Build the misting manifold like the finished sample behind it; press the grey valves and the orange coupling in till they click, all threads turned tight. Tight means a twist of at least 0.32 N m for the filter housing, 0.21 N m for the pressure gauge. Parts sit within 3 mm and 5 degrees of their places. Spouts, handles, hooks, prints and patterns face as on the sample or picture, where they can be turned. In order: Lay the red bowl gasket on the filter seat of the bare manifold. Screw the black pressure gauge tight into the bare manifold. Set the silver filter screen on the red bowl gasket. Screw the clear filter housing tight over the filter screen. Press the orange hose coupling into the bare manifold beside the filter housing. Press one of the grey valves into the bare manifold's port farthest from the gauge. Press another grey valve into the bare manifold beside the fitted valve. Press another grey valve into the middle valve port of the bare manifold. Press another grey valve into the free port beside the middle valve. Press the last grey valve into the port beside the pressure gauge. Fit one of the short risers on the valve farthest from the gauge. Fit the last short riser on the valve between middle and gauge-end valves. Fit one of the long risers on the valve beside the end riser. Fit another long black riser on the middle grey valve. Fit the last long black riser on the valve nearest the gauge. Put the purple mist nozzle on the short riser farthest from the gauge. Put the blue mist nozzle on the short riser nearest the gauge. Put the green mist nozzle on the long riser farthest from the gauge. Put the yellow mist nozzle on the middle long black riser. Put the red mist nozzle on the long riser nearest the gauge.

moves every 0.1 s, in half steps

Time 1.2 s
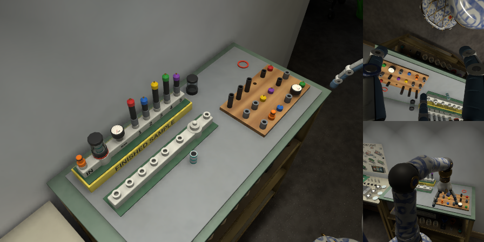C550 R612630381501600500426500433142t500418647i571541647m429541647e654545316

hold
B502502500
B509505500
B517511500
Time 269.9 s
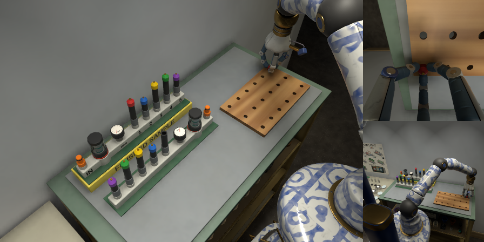C550 R578682466500600500405500469016t500483646i513508647m486508647e580584392

R500498500t500513493i483490489m518490489
R500484500i484491490m516491490
R499468497i485491491
R487454486
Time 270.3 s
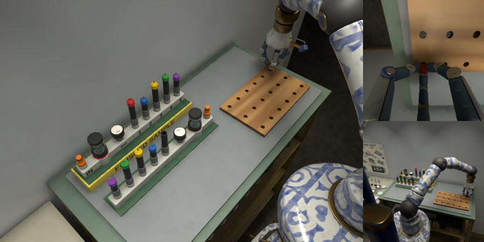C550 R577677465499600500405500469015t500484645i513507646m487508646e580582391

R474446472
R454450452
R437460436i484491490m516490490
R429470426t500513493i483490489m517489489e468456439
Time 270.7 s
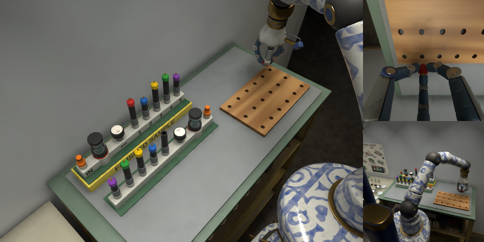C550 R566667454500600501405500469015t500484645i513507646m487508646e577573381

R425476424498500499500t500514493i482490489m518489489
R425478424
R427480425
R426480423
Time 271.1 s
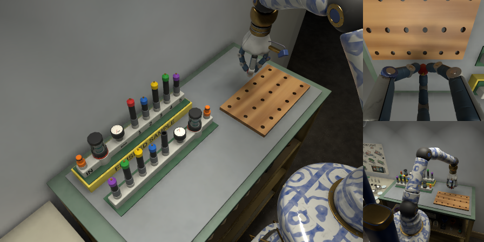C550 R552663439500600501405500469015t500484645i512507646m487508646e571565368

R426478423
R426478423
R427480425
R425478424e485486453
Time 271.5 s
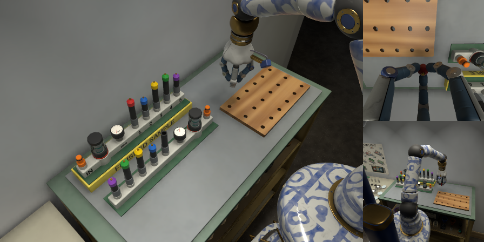C550 R534658420500600501405500469015t500484645i512507646m487508646e569560357

R426478423e484490455
R425478424
R427480425
R427480425
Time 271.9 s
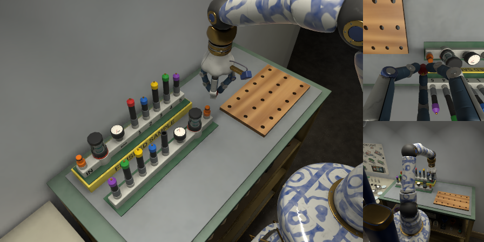C550 R518653403500600501405501469015t500484645i512507646m487508646e566558347

R426478423
R426478423
R426480423
R425480424
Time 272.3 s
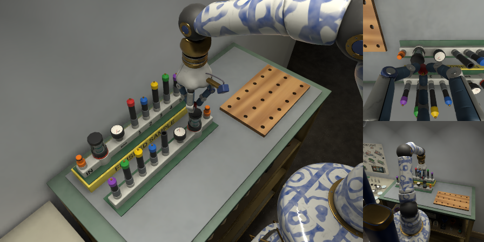C550 R504649389501600501405501469015t500484645i512507646m487508646e563558341

R427480425
R429484426e472514473
R435490432e469516474
R452504451e476514482
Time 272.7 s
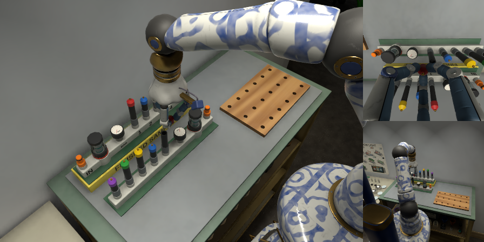C550 R487646371501600501405501469015t500484645i512507646m487508646e557561335

R473516471e482512492
R489512487
R496504495499500502500
R500500500
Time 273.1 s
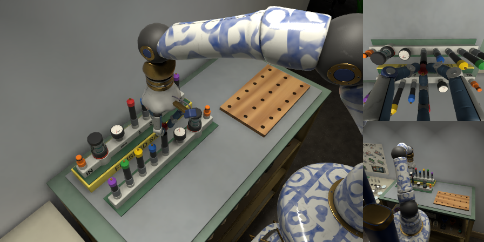C550 R485648369500600500405500469015t500484645i512507646m487508646e555562334

hold
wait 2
R500502500t500518491i478487485m523486485
R498504499t500519490i477486484m524485484
R498506499m524485483
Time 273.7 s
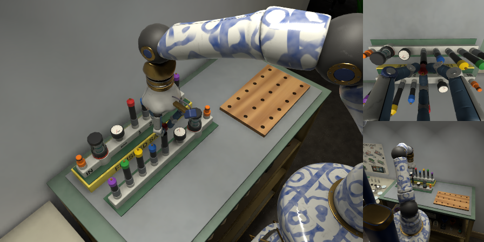C550 R485649369500600500405500469014t500484645i512507646m487507646e554562334

R498506499
R500508500
R502512501
R502514501
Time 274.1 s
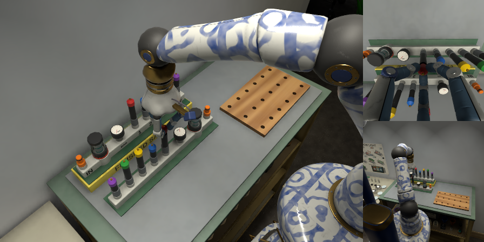C550 R485651369500600500405500469014t500484646i512507645m487507646e554563334

R500516500
R500526500
R500534500
R500534500
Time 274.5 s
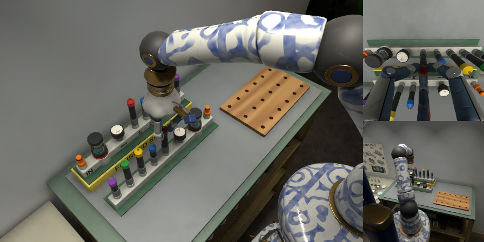C550 R485653369499600501405499469014t500484645i512507645m487507645e553563334

R500534500
R500530500
hold
hold
